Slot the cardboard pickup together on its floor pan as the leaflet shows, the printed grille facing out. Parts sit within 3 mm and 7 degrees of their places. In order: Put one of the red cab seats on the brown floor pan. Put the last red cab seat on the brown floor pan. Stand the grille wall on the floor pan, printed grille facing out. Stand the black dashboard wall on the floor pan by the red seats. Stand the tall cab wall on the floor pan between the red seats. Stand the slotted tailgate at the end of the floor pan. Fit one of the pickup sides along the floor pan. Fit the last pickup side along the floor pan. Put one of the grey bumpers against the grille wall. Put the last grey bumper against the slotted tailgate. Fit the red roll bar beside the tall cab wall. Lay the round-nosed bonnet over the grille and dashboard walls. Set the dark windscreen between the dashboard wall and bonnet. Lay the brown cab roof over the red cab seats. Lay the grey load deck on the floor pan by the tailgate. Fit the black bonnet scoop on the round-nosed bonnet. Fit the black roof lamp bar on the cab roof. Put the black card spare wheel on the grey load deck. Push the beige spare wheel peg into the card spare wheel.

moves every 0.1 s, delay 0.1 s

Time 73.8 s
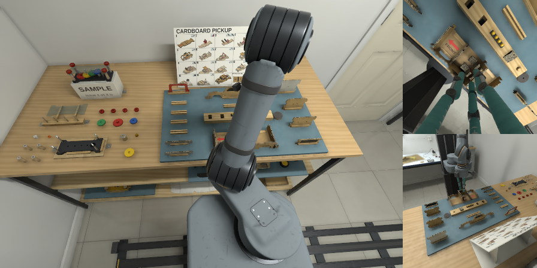C557 R548656368501600498493502600028e531543328

R496497556
R496498557
R496499557
R496501557
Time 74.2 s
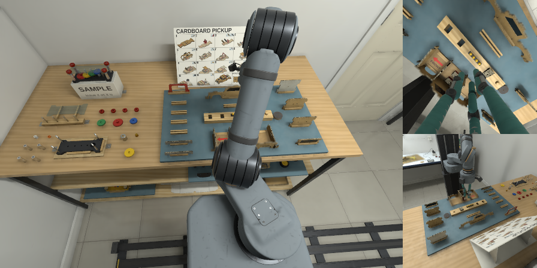C557 R546654393501600498493502600028e533552344

R497501557
R497502558
R497504556
R498506548
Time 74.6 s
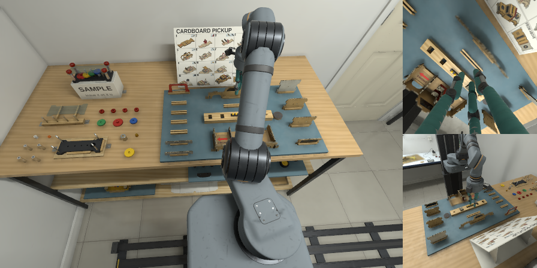C557 R544655417501600498494502600028e537568362

R498506540
R499508527
R500511515
R500508507
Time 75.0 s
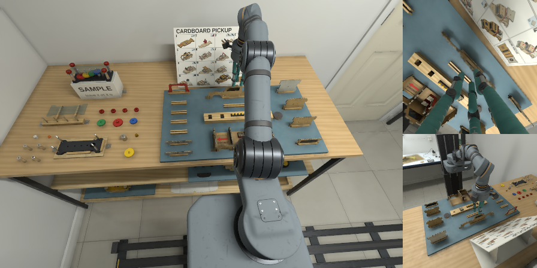C557 R544659429501600498494502600028e540585371

R500503503
hold
hold
hold
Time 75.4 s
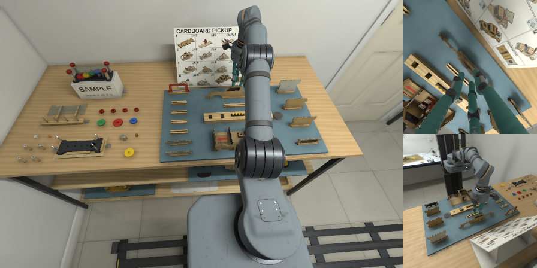C557 R544660430501600499493501600028e540586372

hold
hold
R500505500
R501511500
R501514501
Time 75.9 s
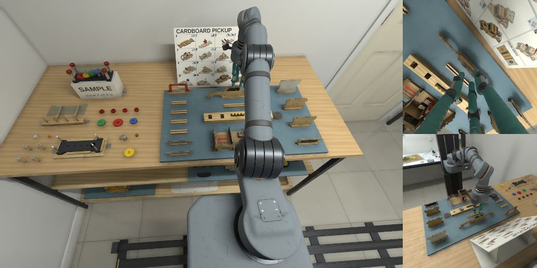C557 R544662430501600499493501600028e540586372

R500515501
R500514501
R500511501
R500506501
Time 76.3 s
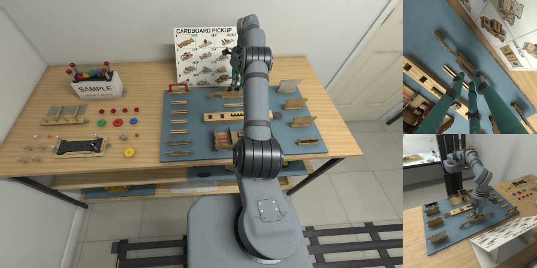C557 R544668430501600499493501600028e539588372

hold
hold
R500500500500500500480
hold
hold
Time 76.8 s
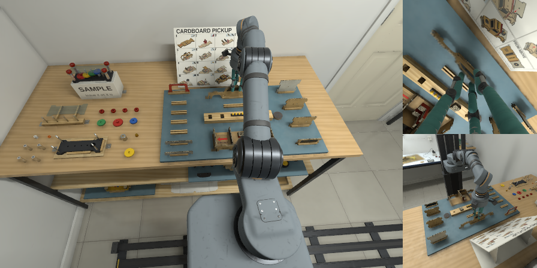C557 R544668430501600499493501600027e539589373

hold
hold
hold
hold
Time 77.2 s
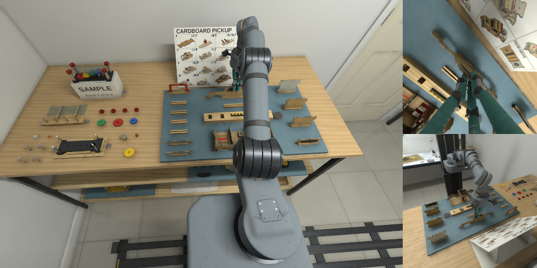C557 R544668430501600499493501600010e539589373

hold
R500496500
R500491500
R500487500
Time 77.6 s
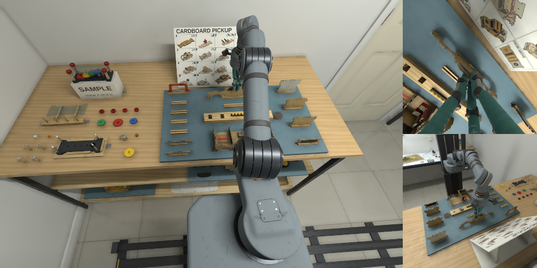C557 R544667430501600499493501600010e540588372

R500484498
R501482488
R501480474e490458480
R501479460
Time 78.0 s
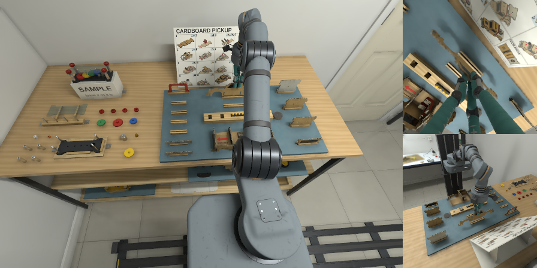C557 R544659425500600499494501600010e538577367

R501480451499499500500
R503481446
R505482444
R504484443
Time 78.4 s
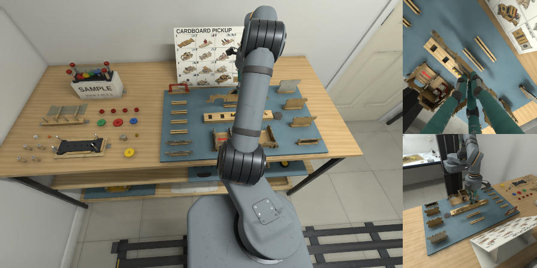C557 R545651403500600500493500600010e533556348

R503486443
R504492444
R504499447
R503512466
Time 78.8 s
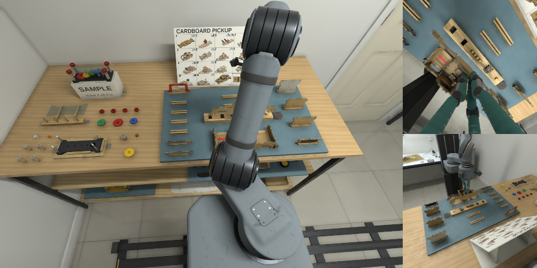C557 R547647378500600500492500600010e530544330

R501525488
R501527499
R500519501
R500508499
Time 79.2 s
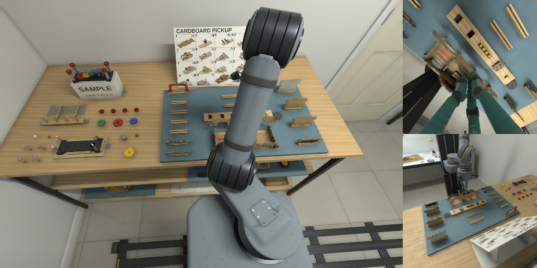C557 R547657375500600498492502600010e531546332

hold
hold
hold
hold
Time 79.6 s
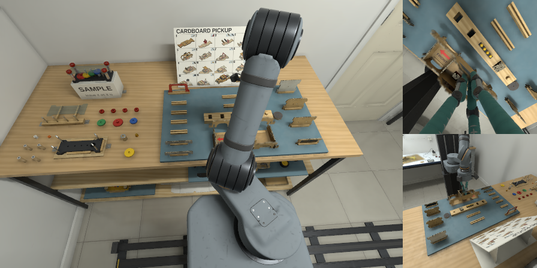C557 R547657375500600498492502600010e531547332

R500500500
hold
hold
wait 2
R501501498
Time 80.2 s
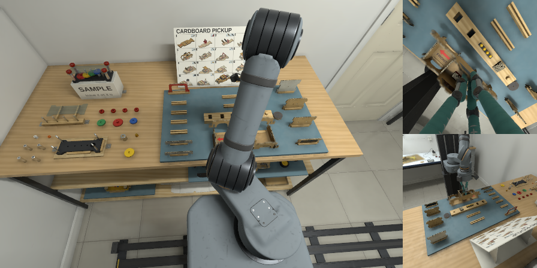C557 R547657375500600499492501600010e531547333

R501502497
R501503497
R500505498500500499500
R500506500
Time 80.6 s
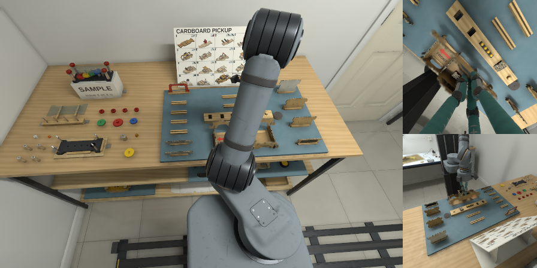C557 R547658374500600499492501600010e531547333

R500506500
R501505500
R500505500
R500505500
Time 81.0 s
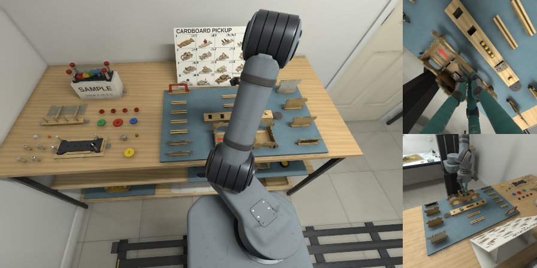C557 R548661374501600499492501600010e531548334

R500506500
R500506500
R500505500
R500505500
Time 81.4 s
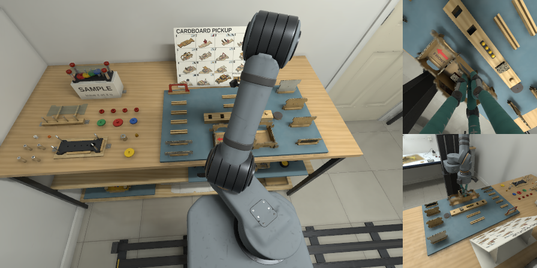C557 R548663374501600499492502600010e532549335

R500505500
R500506500
R500506499
R500505499
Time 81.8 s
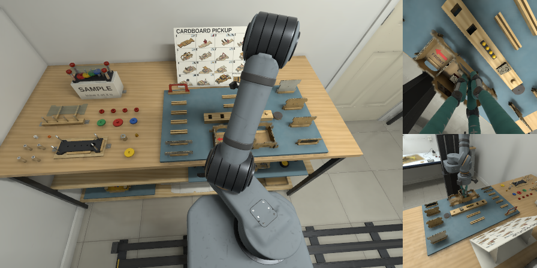C557 R548666374501600499492502600010e532550336

R500505500
R500505500
R500505500
R500504500
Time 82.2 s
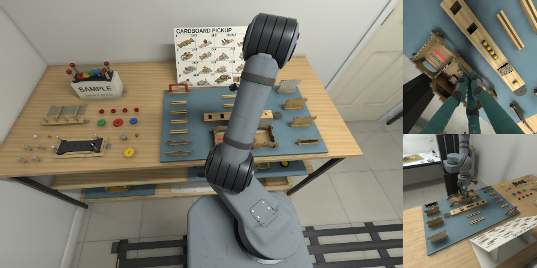C557 R548668374500600499492501600010e533551337

hold
R500500500
hold
hold
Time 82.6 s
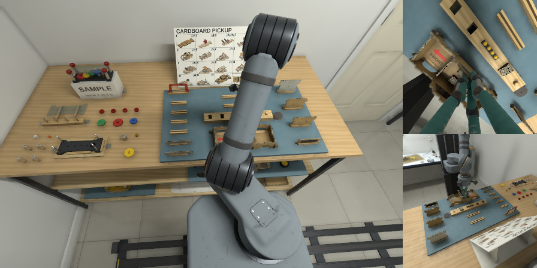C557 R548668374500600499492501600010e533551337

hold
hold
hold
R500500500500500500510
hold
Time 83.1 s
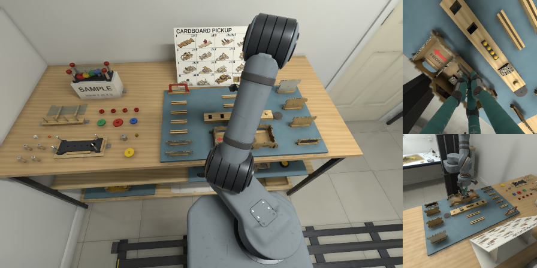C557 R548668374500600499492501600011e533551338

hold
hold
hold
hold
R500494500
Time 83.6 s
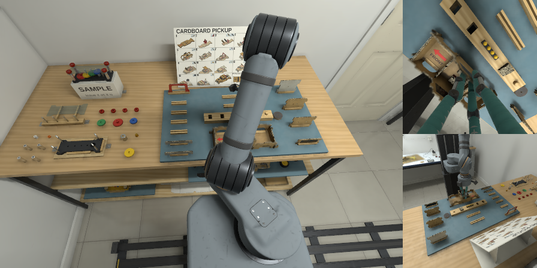C557 R548668374500600499492501600020e533551337

R500487500
R500482500
R497481500500500500508
R484484497
